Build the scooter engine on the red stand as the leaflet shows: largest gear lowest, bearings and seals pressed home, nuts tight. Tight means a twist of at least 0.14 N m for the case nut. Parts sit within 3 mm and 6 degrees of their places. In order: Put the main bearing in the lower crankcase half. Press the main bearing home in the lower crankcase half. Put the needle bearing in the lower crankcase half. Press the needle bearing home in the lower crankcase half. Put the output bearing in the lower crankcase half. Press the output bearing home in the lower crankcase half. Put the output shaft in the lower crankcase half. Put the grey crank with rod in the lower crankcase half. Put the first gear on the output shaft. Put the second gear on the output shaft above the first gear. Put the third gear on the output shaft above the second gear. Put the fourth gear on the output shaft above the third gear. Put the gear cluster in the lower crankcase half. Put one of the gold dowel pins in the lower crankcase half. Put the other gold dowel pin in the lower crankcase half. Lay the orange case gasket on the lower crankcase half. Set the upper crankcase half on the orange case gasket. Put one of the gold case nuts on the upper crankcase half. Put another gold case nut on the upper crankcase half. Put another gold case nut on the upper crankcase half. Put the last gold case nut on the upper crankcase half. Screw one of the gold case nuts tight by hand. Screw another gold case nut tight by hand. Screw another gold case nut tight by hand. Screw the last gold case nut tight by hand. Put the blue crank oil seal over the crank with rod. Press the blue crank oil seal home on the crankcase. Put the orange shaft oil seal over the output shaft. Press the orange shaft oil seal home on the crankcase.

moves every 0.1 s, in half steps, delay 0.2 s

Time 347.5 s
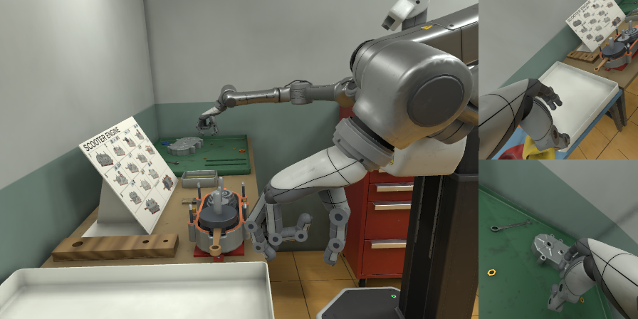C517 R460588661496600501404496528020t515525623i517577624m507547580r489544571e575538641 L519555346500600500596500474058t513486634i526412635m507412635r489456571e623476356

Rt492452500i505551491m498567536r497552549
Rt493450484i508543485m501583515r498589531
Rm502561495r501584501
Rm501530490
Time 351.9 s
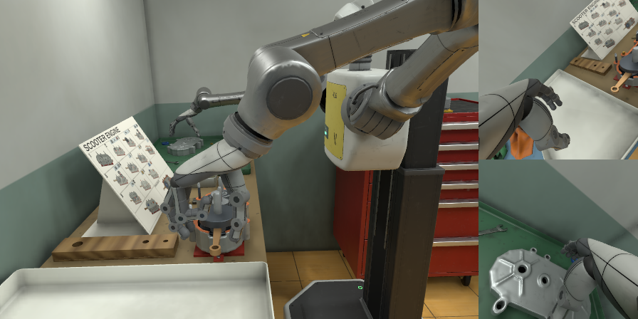C517 R429592675496600501404496527103t507479628i525624627m506626626r489628622e543540654 L489555361500600500596500474058t513486634i526412635m507412635r489456571e593476371

R501538498m500501500
R503530500
R503524500
R503518500
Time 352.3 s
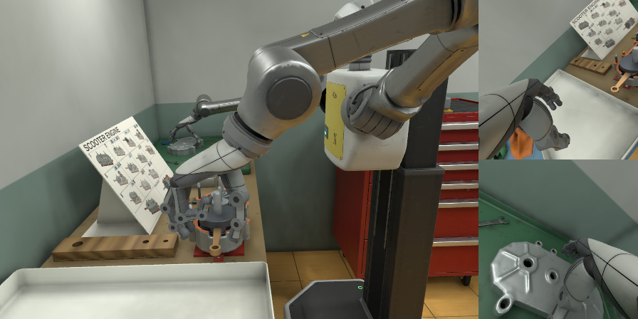C517 R429601675496600501404496528103t507475626i525628625m507628626r489628622e542546653 L489555361500600500596500474058t513486634i526412635m507412635r489456571e593476371

R501512498
hold
R503500500
hold
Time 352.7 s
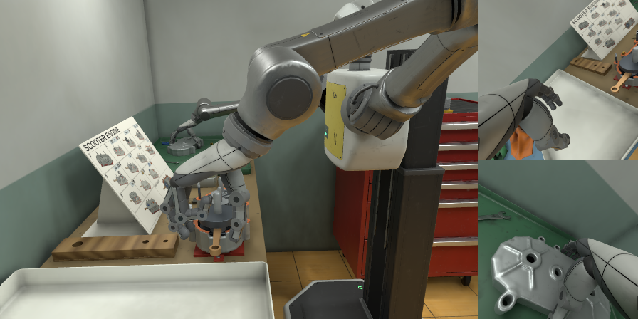C517 R429605675496600501404496528103t507475626i525628625m507628626r489628622e542547653 L489555361500600500596500474058t513486634i526412635m507412635r489456571e593476371

Rt500503501i500497503m500496503r500497503
Rt501504501i500495504m500495504r500495504
Rt501504501i500494504m500494504r500494504
Rt501504501i500493504m500494503r500494504
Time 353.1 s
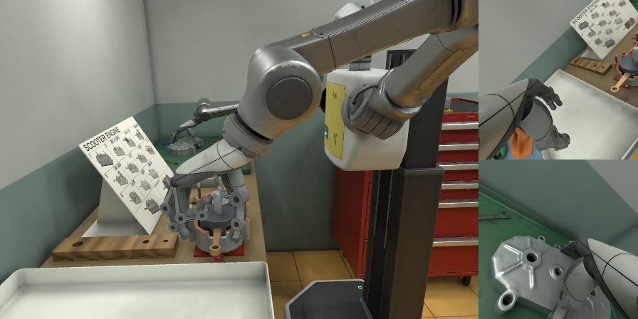C517 R429605675496600501404496528103t507477627i525625628m507625629r489625624e542547653 L489555361500600500596500474058t513486634i526412635m507412635r489456571e593476371

Rt500504501i500494503m500494503r500494503
Rt500503501i500494503m500495503r500494503
Rt500503502i501500500m500496503r500499500
Rt500504503i500501500m500495503
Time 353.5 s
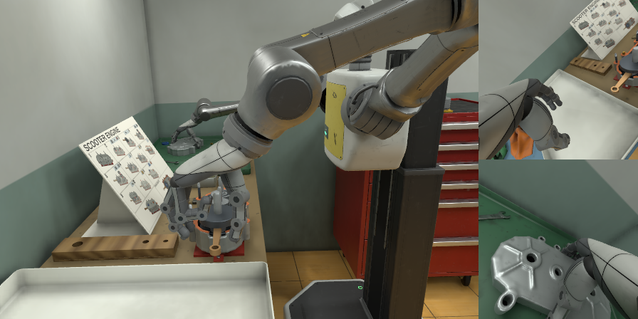C517 R429604675496600501404496528103t508482628i525618632m507617633r489619628e542547653 L489555361500600500596500474058t513486634i526412635m507412635r489456571e593476371

Rm500495502
Rt500511502i499493502m500496500r500499500
Rt501538504i499478505m500488500r500495502
Rt503562498i499464505m499479500r500491502
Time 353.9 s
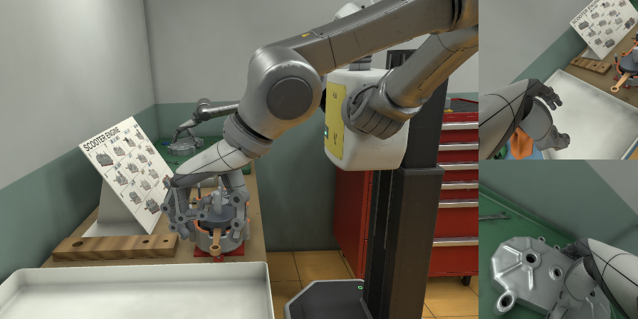C517 R429604675496600501404496528103t508483630i525619631m507616635r489620628e542547653 L489555361500600500596500474058t513486634i526412635m507412635r489456571e593476371

Rt503567495i498462504m499475501r500489503
Rt503566494m499475501r500489503
Rt503566494
Rt503566494
Rt503566494m500474501r500489503
R500494500t503566493
R500480500t502566493r500488503
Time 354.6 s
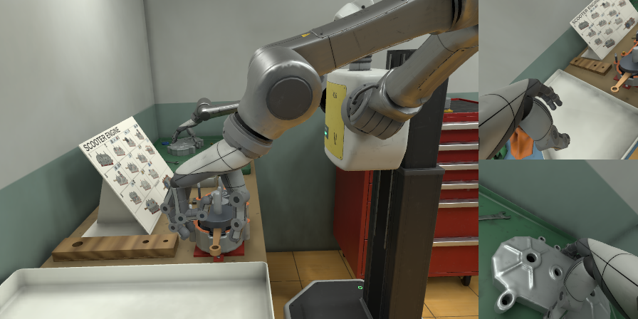C517 R429604675497600501404497528103t509488631i525614633m507616634r489619628e542547653 L489555361500600500596500474058t513486634i526412635m507412635r489456571e593476371

R504468493502498501500t502566493
R509454481502492501500t502565493
R514444462502486501500t502565493i498463504m500472500r500487503
R517438444502478501500t502565493
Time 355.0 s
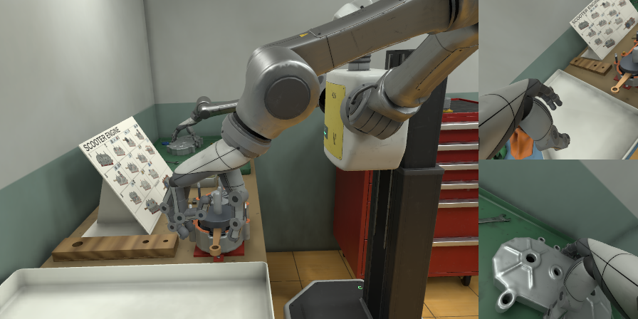C517 R429600673497600501403497526103t509489632i525615632m507617635r489620628e543545654 L489555361500600500596500474058t513486634i526412635m507412635r489456571e593476371

R519440432500472500500t501565493
R522440426500470500500t501565493r501486503e516466512
R522438423500470500500t501564493i498462504e518462510
R522436423500470500500t501564493e512462508
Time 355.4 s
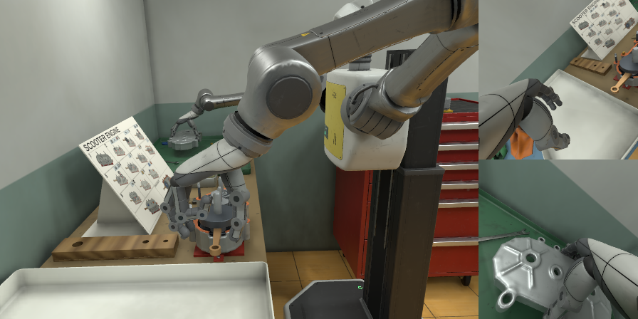C517 R433590660496600501400496508103t509489632i525615632m507617634r489620628e549538657 L489555361500600500596500474058t513486634i526412635m507412635r489456571e593475371

R522438423500470500500t501564493
R522436423501470498500t501564493
R522436423500470497500t501564493
R522436423498468499500t500564493
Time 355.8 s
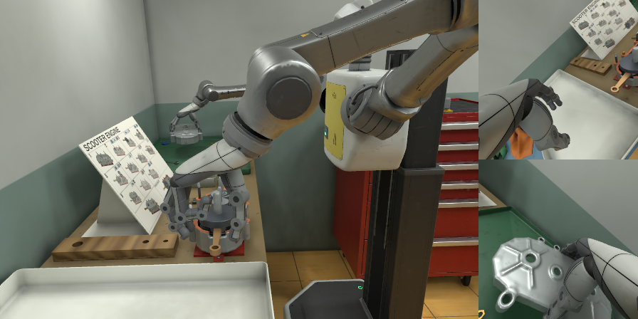C517 R437579644497600501401497487103t509489632i526615632m507617634r489620628e552531659 L489555361500600500596500474058t513486634i526412635m507412635r489456571e593476371

R522438423500468500500t500564493
R522438423500470500500t500564493r500485504
R522438423500470500500t500563493
R522438423500470500500t500563493
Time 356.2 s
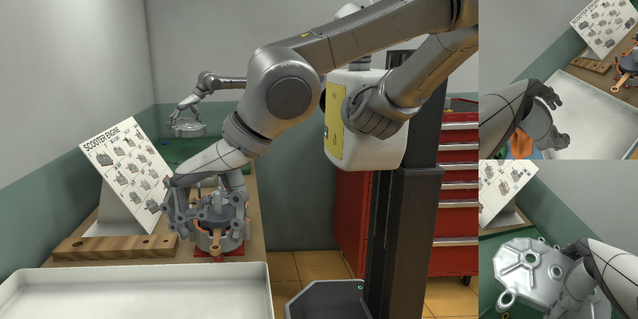C517 R441569631497600501405497468103t509489632i526615632m507617634r489620628e551528659 L489555361500600500596500474058t513486634i526412635m507412635r489456571e593476371

R522440423498466499500t500563493m500471500
R522442423498462499500t500563493
R522446423500462500500t500563493r500484504
R523452422500464500500t500563493
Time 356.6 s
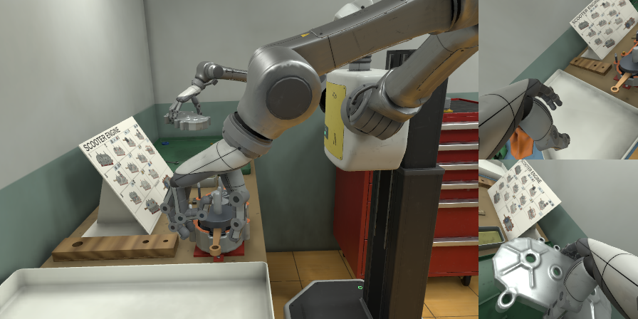C517 R445557613498600500417498444103t509489632i526615632m507617634r489620628e547525657 L489555361500600500596500474058t513486634i526412635m507412635r489456571e593476371

R524458418501466498500t499563493e460496481
R524462415500470500500t499563493e459494480
R525468410500474500500t499563493e462498480
R525476410498476499500t499563493e459502477
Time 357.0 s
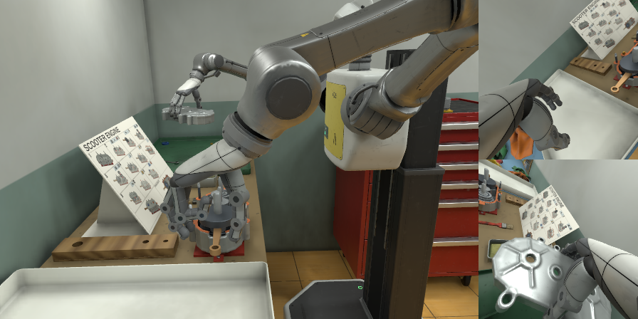C517 R449550598498600501431499427103t509489632i526615632m507617634r489620628e543524655 L489555361500600500596500474058t513486634i526412635m507412635r489456571e593475371

R526482409498476499500t499562493
R526488409500474500500t499562493
R528492410500472500500t499562493
R526494412500472500500t499562493
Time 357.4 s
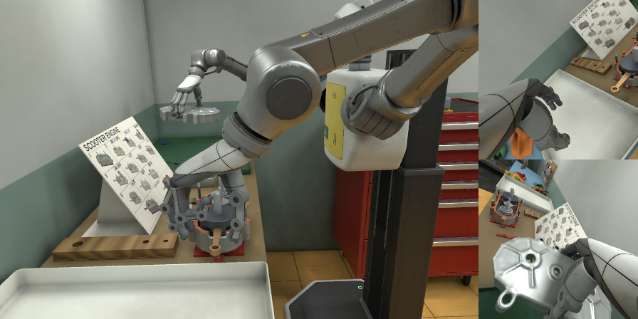C517 R454547579499600500446500416103t509489632i526615632m507617634r489620628e535524651 L489555361500600500596500474058t513486634i526412635m507412635r489456571e593476371

R528494410498470499500t499562494
R528494410498470499500t499562494
R526494412500470500500t498562494r500483504
R525494413500468500500t498562494
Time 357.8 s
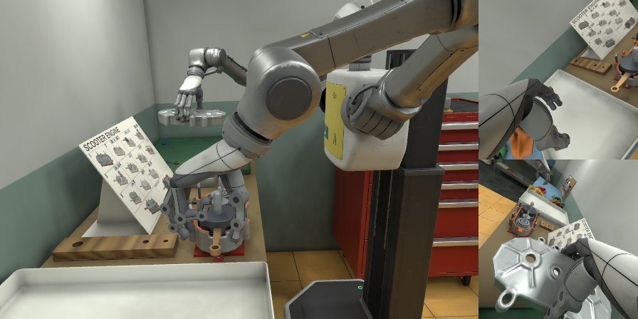C517 R459547560500600501465500406103t509489632i526615632m507617634r489620628e525526644 L489555361500600500596500474058t513486634i526412635m507412635r489456571e593476371

R521494433500474500500t498562494
R512492468t498562494
Rt498561494
R503494505t498561494
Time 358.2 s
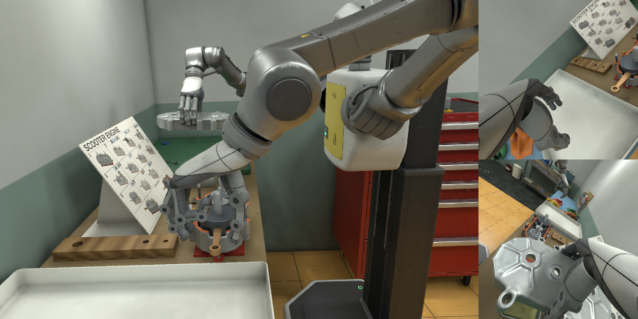C517 R463547544500600501484501401103t509489632i526615632m507617634r489620628e514528634 L489555360500600500596500474058t513486634i526412635m507412635r489456571e593475371

Rt498561494
R502494501499500502500t498561494
R504494495499498502500t498561494
R511494469499484502500t497561494
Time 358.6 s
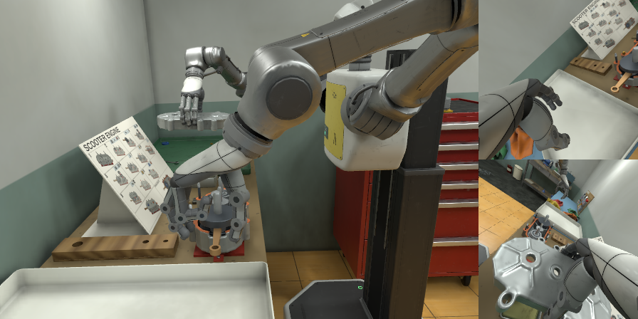C517 R463547544500600501484501401103t509489632i526615632m507617634r489620628e514528634 L489555361500600500596500474058t513486634i526412635m507412635r489456571e593476371

R519494442498470499500t497561494e460502455
R522494426498462499500t497561494m500470500r501483504e450504438
R523494425500460500500t497561494e450506433
R523494425499460502500t497561494e453504430
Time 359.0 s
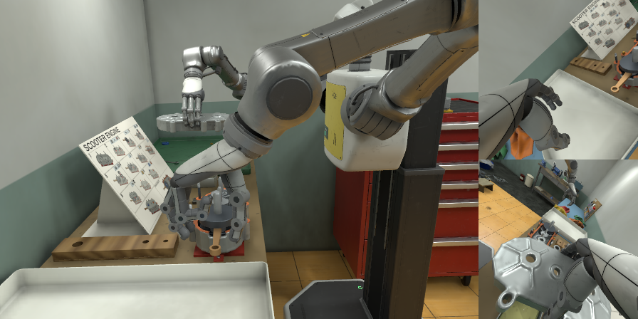C517 R466547534500600500502500400103t509489632i526615632m507617635r489620628e507529626 L489555361500600500596500474058t513486634i526412635m507412635r489456571e593476371

R525496426497462500500t497560494e457504428
R523494428497462500500t497560494r500482504e458498426 Le495500496
R524496430498462499500t497561494
R522498432500462500500t497561494
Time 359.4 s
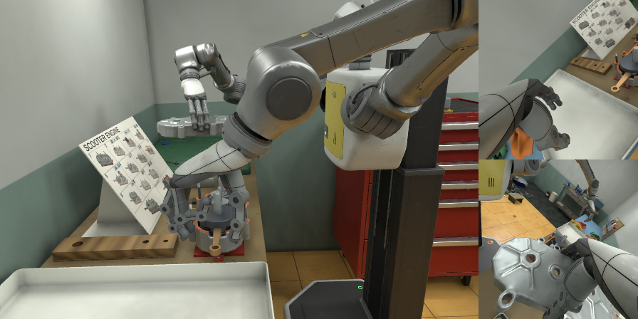C517 R470547518501600499530499405103t509489632i526615632m507617635r490620628e498530612 L489555361500600500596500474058t513486634i526412635m507412635r489456571e593475371

R521496433499462502500t497561494
R521502436497462500500t497561494
R521504436497462500500t497561494
R522508432498462499500t497561494
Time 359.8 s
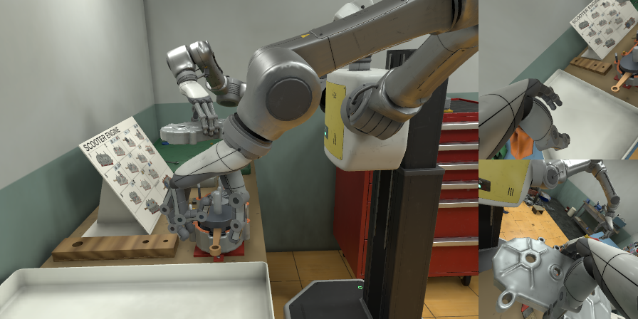C517 R474548505501600500553499415103t509489632i526615632m507617635r490620628e493530599 L489555360500600500596500474058t513486634i526412635m507412635r489456571e593475371

R522512426500462500500t497561494
R523516425499462502500t497561494
R523522425499462502500t497561494
R523526428497462500500t498561494
